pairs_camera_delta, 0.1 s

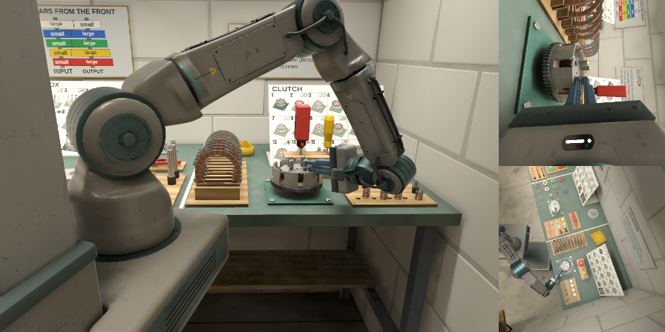R 167 -1 914, -62 -8 78, -10 -98 -17, 7. Base. Camera 1155, 1 -95 -31

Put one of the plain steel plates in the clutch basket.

position x=+9 y=+1 z=-10 grip=+2 | base forward=+0 left=+0 turn_left=+0.0
